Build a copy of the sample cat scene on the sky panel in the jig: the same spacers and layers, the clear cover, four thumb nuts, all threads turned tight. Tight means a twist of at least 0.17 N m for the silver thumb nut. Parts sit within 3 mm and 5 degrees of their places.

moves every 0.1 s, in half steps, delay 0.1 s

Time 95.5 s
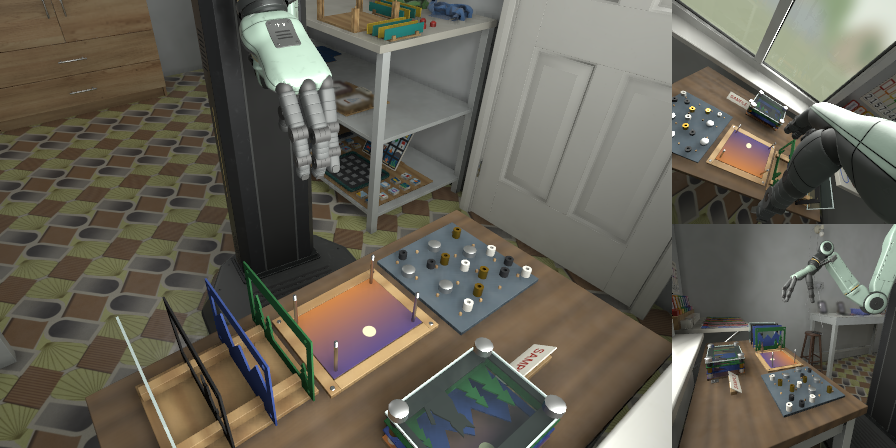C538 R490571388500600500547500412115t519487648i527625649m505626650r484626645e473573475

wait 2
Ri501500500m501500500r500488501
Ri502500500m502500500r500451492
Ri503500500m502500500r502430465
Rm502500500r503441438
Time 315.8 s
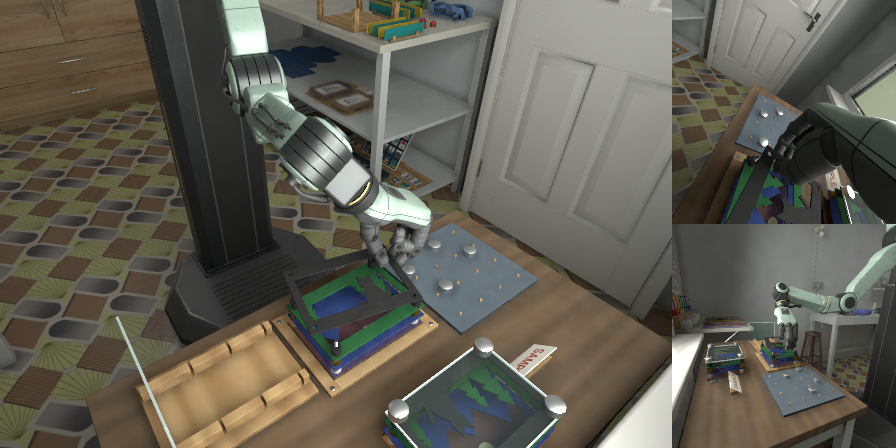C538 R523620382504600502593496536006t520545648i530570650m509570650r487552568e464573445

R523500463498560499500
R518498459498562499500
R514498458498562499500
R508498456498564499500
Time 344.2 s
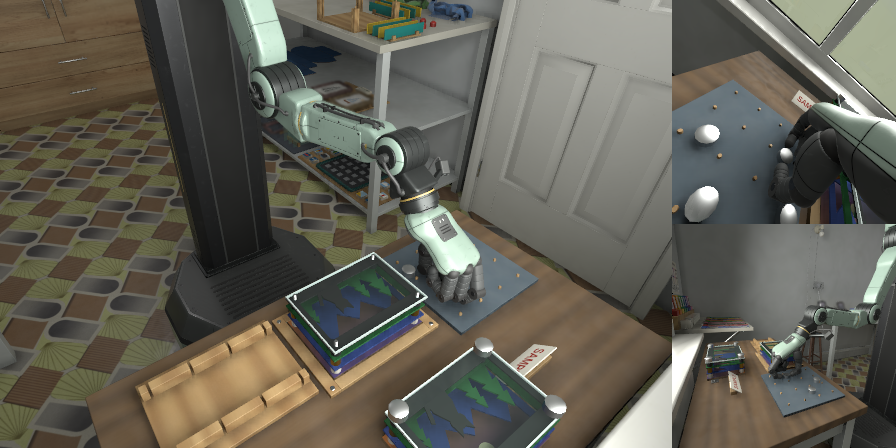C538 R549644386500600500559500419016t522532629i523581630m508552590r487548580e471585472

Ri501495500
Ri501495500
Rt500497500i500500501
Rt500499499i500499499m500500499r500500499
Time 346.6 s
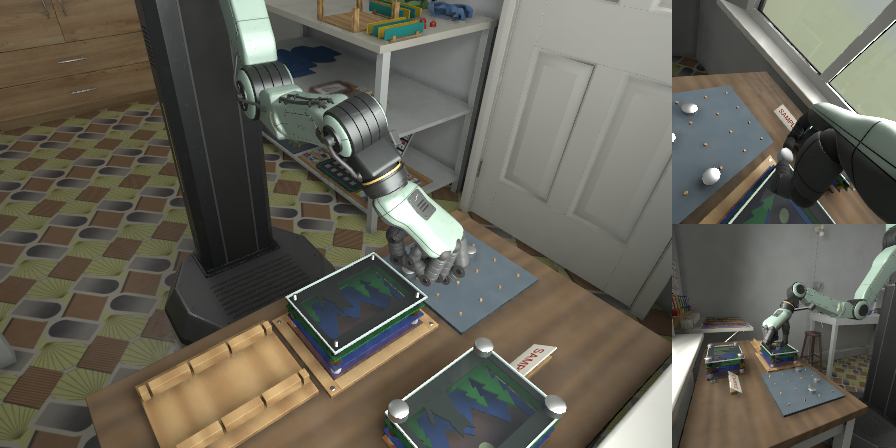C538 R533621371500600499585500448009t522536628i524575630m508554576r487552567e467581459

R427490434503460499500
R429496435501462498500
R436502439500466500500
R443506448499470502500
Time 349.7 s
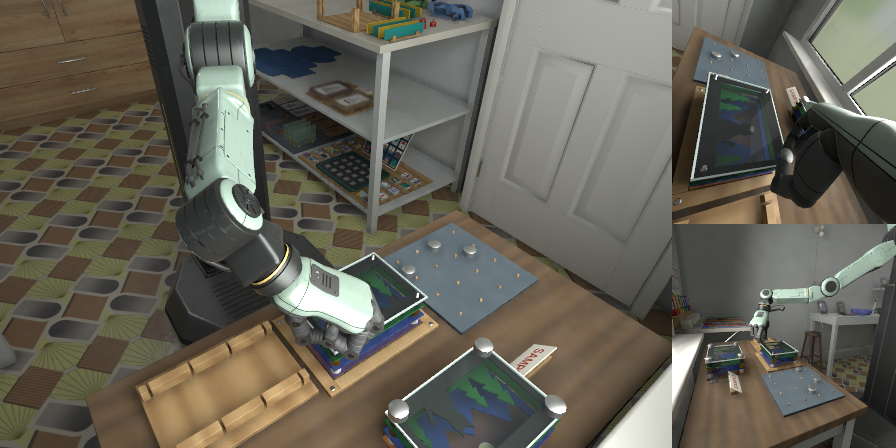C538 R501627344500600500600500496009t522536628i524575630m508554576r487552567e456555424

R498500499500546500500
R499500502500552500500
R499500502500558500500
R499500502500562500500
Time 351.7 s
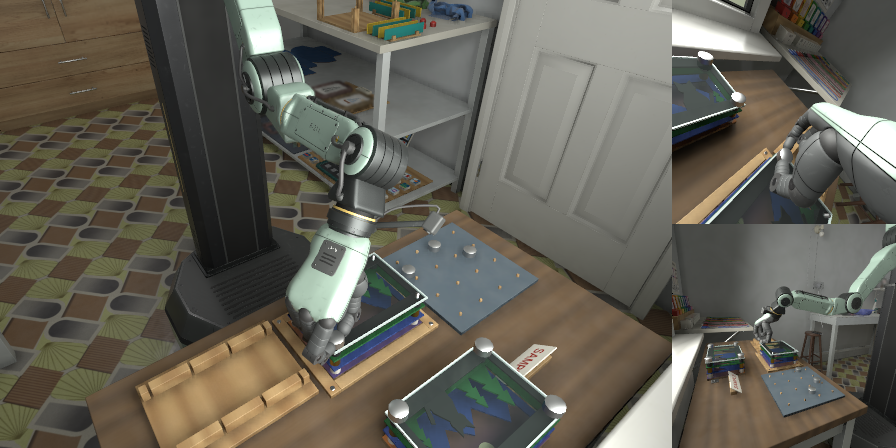C538 R500627345500600499442500419009t523536628i524575630m508554576r487552567e473573448

R501500503502512501500
R499500502500506500500
hold
hold
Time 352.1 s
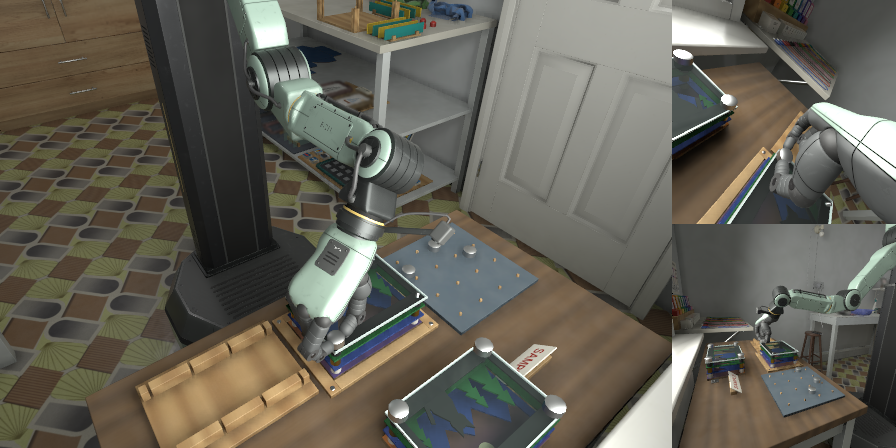C538 R500628345500600500432500426009t523536628i524575630m508554576r487552567e475570446

Rt500503499i500497499m500500501r500500501
Rt500499500i500504500m500500502r500499502
Rt499498500i501505500m500500503r500499503
Rt495498500i505503500m500500503r500499503
Rt490500500i510499500m500500503
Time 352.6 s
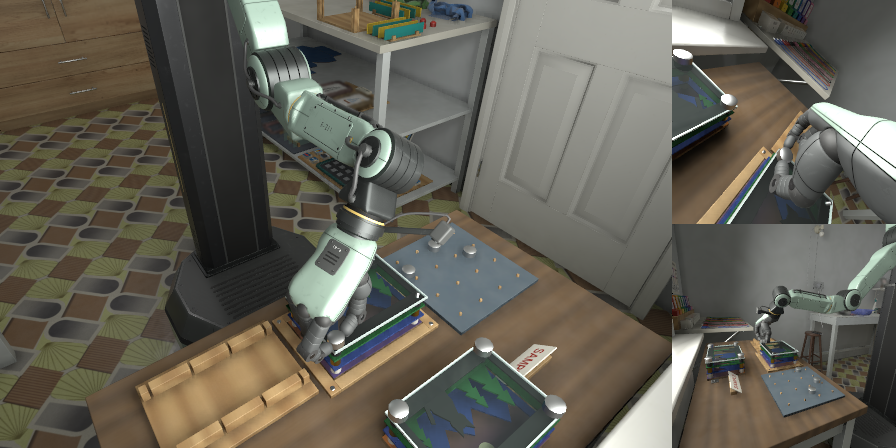C538 R500628345500600500432500426012t522535628i524579630m508553578r487551570e475570446

Rt487502500i513495500m500500503r500500502
Rt489504500i509494500
Rt495505499i503494499m500500502r500500502
Rt502507499i498493499
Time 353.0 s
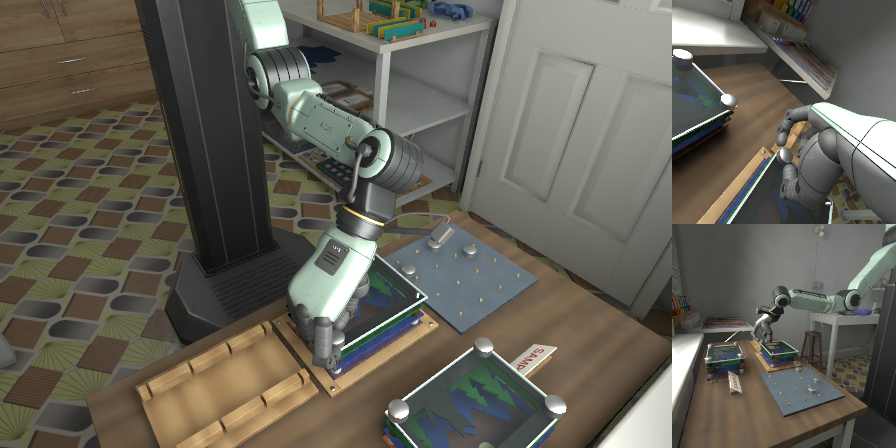C538 R500628345500600500433500426007t508537628i538574630m508553582r487551572e475570446

Rt505508499i495493498
Rt506505500m500500501
Rt505504499r500500501
Rt506503498i497496498
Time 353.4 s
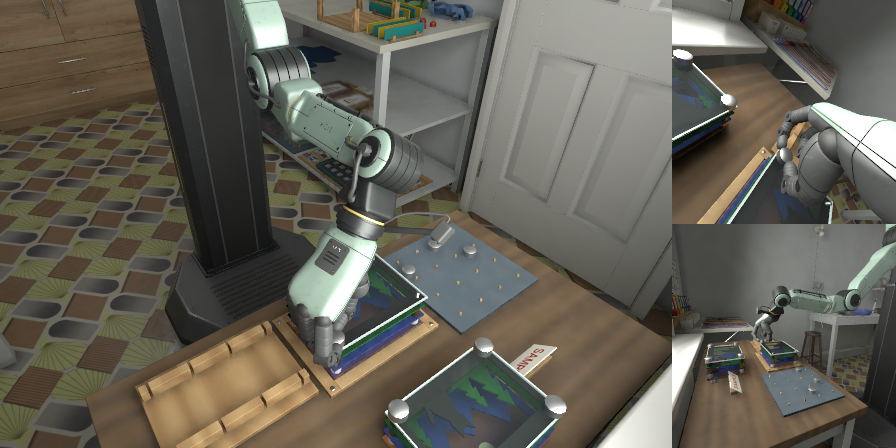C538 R500627345500600500433500426002t510541629i535571630m508553583r487551573e475570446

R500500500t507503498i496497498
Rt508503498i494497498
Rt509503498i494497497m500500501
Rt509504498i494497497
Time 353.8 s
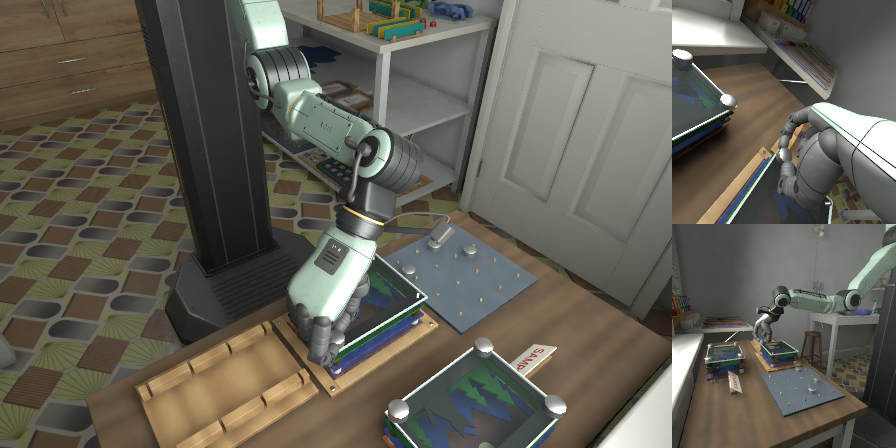C538 R500627345500600500433500426006t514538629i531573631m508553583r487551574e475570446

Rt508504498i495496498
Rt506505498i496495498
Rt503499500i498500500
Rt502498499i500503499
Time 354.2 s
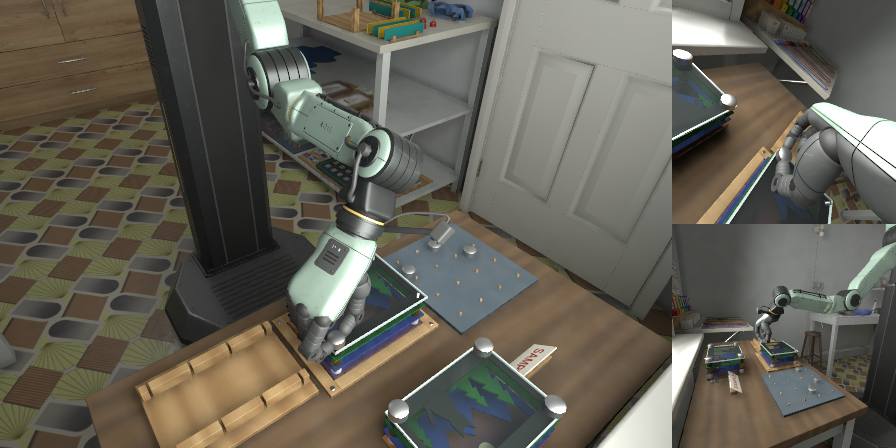C538 R500627345500600500433500426009t522536629i524575631m508553584r487551574e475570446

Rt501497499i500504499
Rt498498499i503503499
Rt492500500i508500500
Rt487502500i512496500
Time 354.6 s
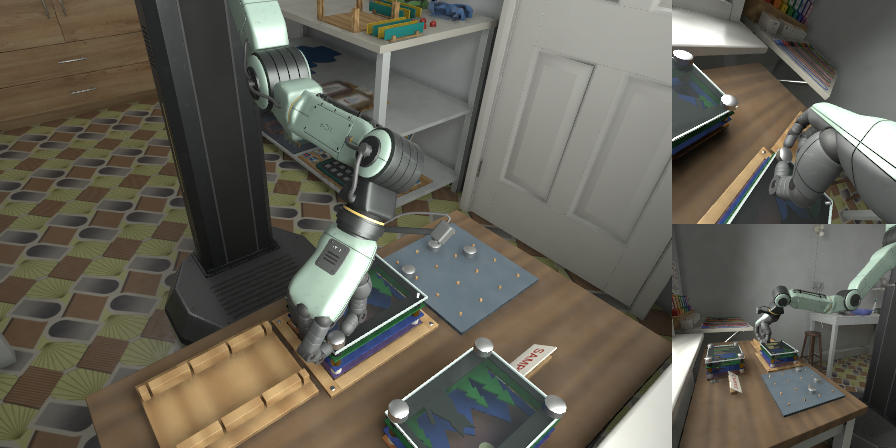C538 R500627345500600500433500426014t521534628i526579630m508553584r487551574e475570446

Rt487504500i511494500
Rt493505500i506494500
Rt500506500i500494500
Rt504508499i496493498
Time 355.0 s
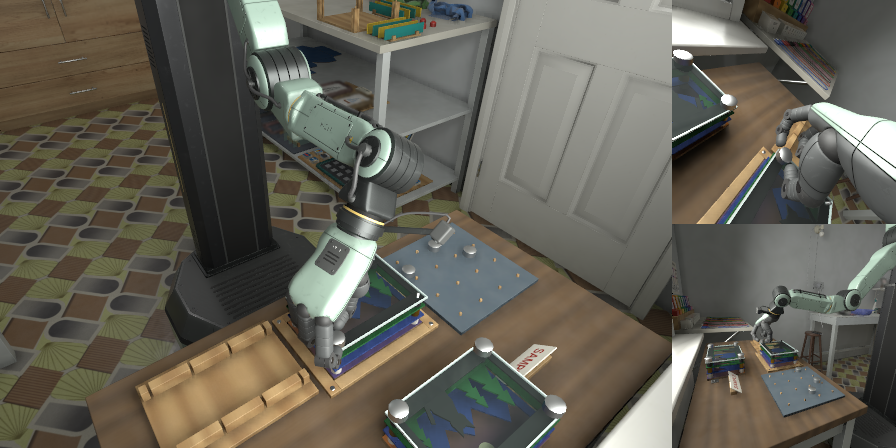C538 R500627345500600500433500426006t508538628i538573630m508553584r487551574e475570446

Rt505507499i495493498
Rt505504499i496495498
Rt505503499i496496498
Rt506503498i495497498
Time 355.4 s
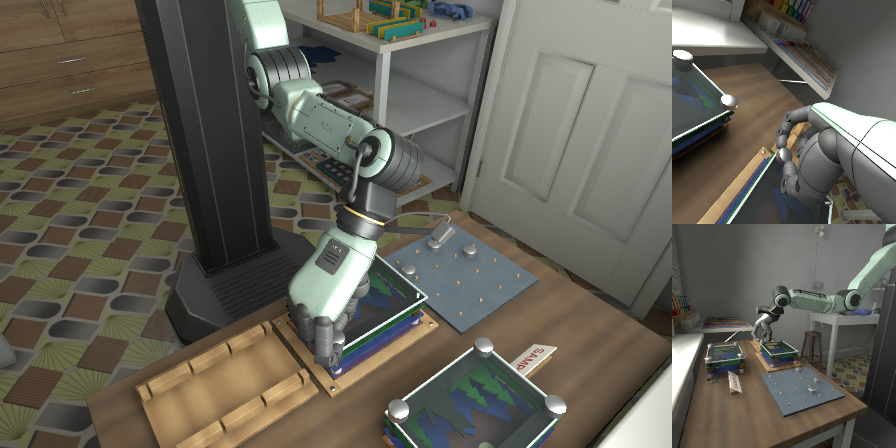C538 R500627345500600500432500426002t510541629i536571631m508553584r487551574e475570446

Rt508503498i495497498
Rt508503498i494497498
Rt509503498i494497497
Rt509504497i495496497
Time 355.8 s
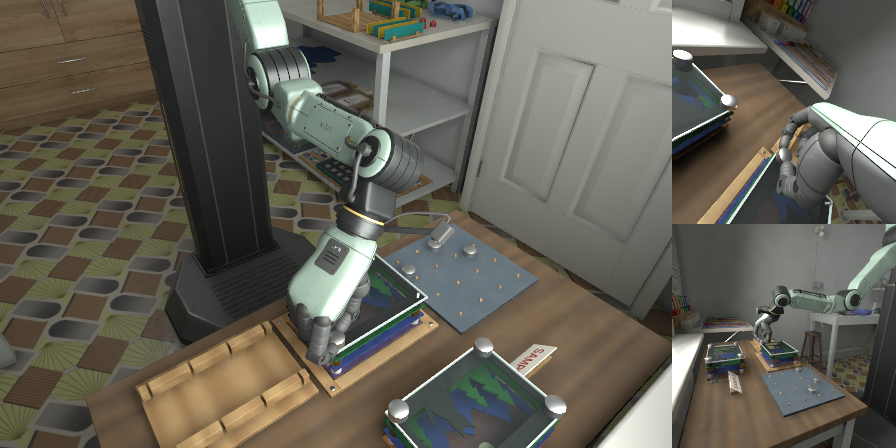C538 R500627345500600500433500426006t515538629i530574631m508553584r487551574e475570446

Ri496495497
Rt506505498
Rt502498500i499502500
Rt501497500i500504500
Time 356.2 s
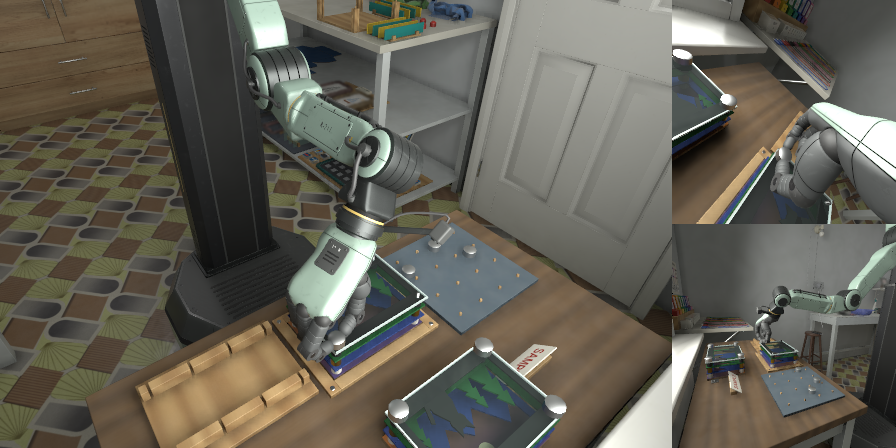C538 R500627345500600500433500426009t523536629i524575631m508553584r487551574e475570446

Rt499498500i502504500
Rt494499500i506501500
Rt489501500i511498500
Rt486503500i512495500
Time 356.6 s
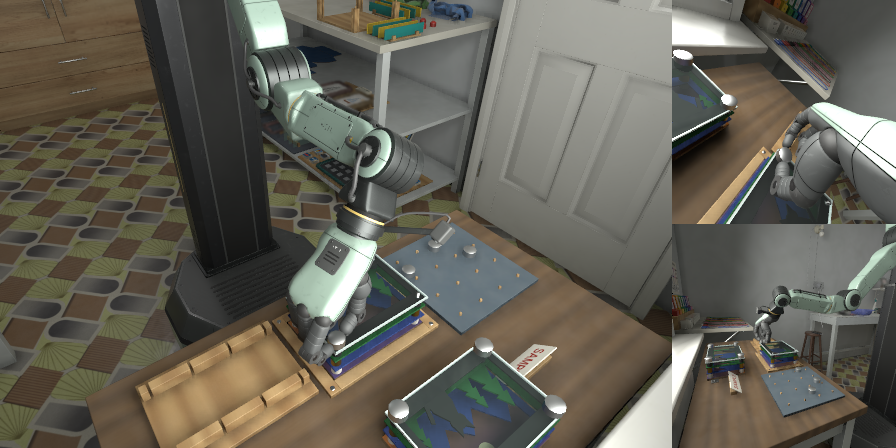C538 R500627345500600500433500426013t519534629i528579631m508553584r487551574e475570446

Rt490505499i508494499
Rt497506499i502494499
Rt503507499i497493499
Rt505508499i495493498
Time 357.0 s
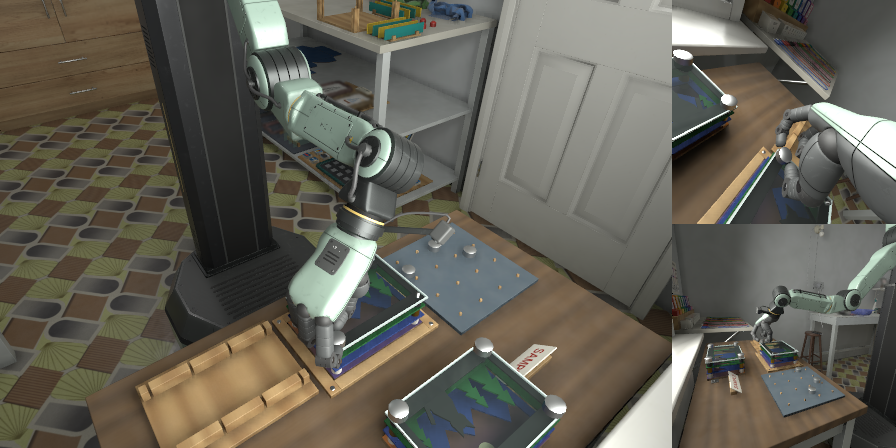C538 R500627345500600500433500426004t508540628i538572630m508553584r487551574e475570446

Rt505505499
Rt505503499i496496498
Rt506502499i496496498
Rt507502499i495497498
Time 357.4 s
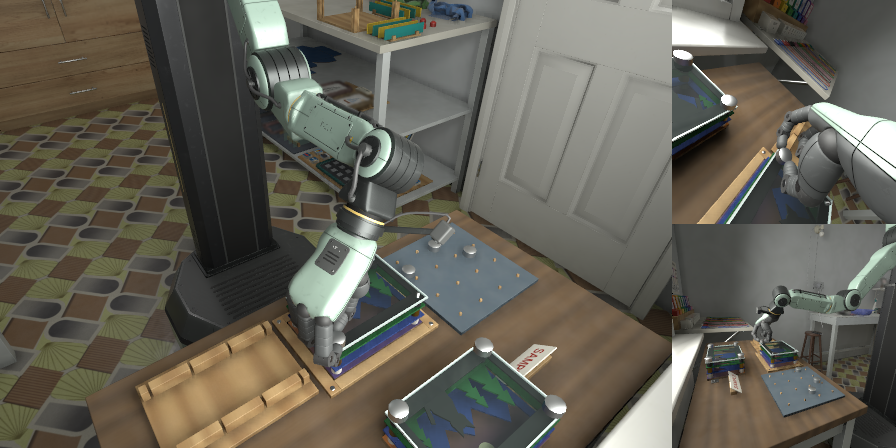C538 R500627345500600500433500426002t511541628i535571631m508553584r487551574e475570446

Rt508502498i494497497
Rt509503498i494497498
Rt509504498i495496498
Rt508504498i496495498
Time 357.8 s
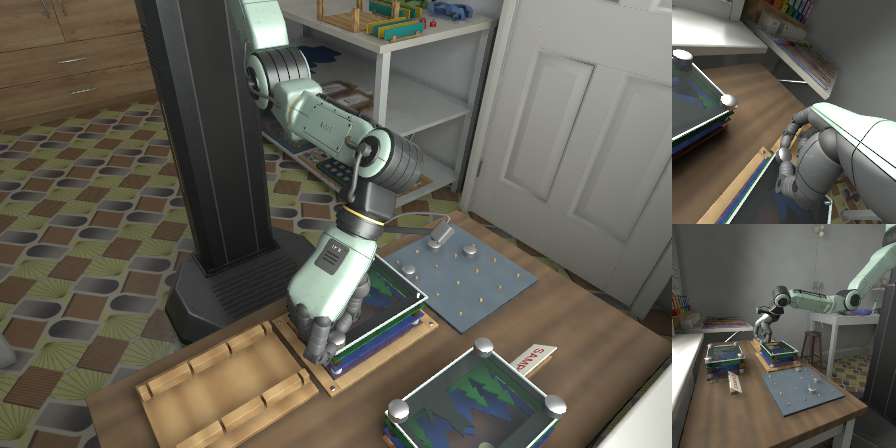C538 R500627345500600500433500426007t517538629i529574631m508553584r487551574e475570446

Ri496495498
Rt503499499i498501499
Rt501498499i499504499
Rt501498499i501504499
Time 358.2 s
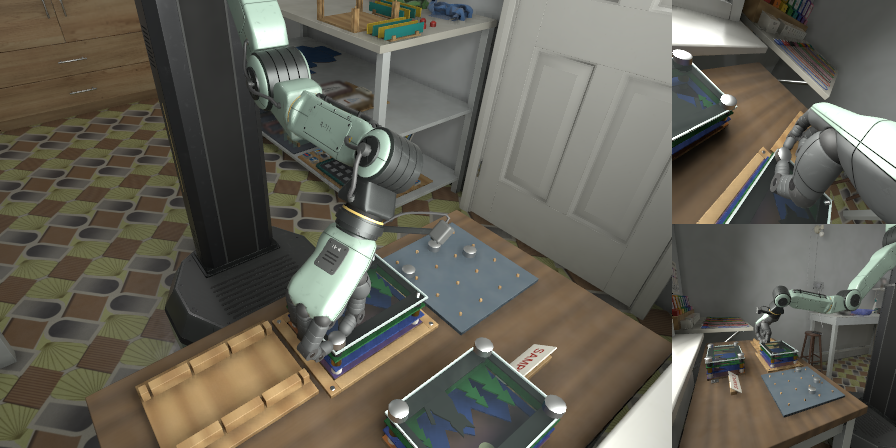C538 R500627345500600500433500426010t522536629i524576631m508553584r487551574e475570446

Rt497499500i504502500
Rt491500500i509499500
Rt487502500i512496500
Rt488504500i511495500
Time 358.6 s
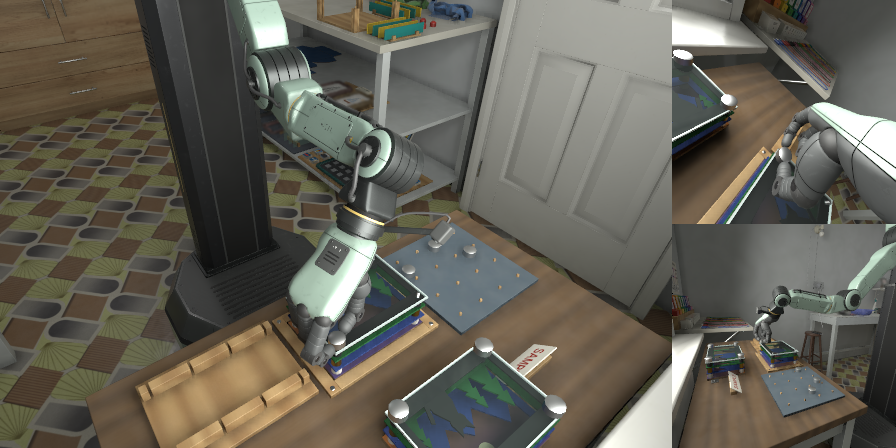C538 R500627345500600500433500426012t516535628i531578630m508553584r487551574e475570446

Rt494505500i505494500
Rt501506500i499493499
Rt505508499i495492498
Rt506506499i495494498
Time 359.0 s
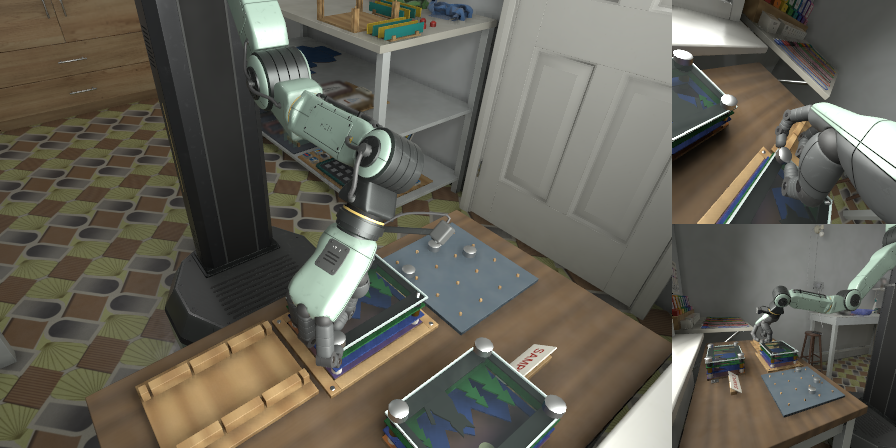C538 R500627345500600500433500426002t509541628i537571630m508553584r487551574e475570446

Rt505504499
Rt505503499i496496498
Rt506502498i495497498
Rt507502498i494497498
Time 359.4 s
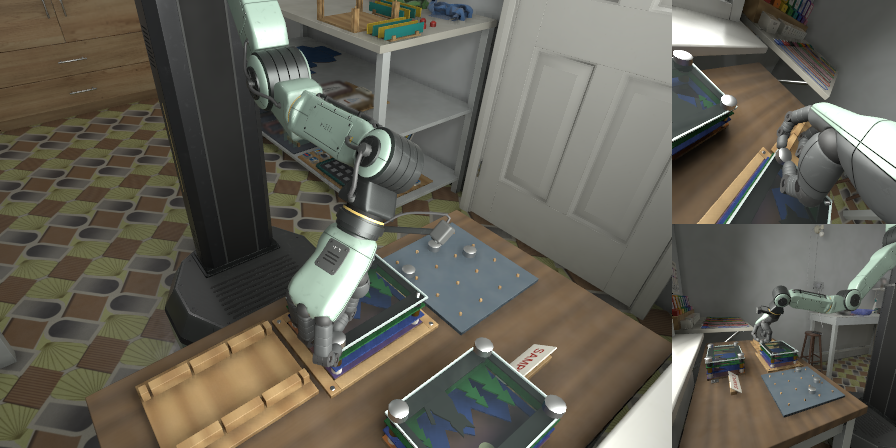C538 R500627345500600500433500426002t511541629i535571631m508553584r487551574e475570446

Rt508503498i494497498
Rt509503498i495496497
Rt508504498i495496497
Rt507505497i496495497
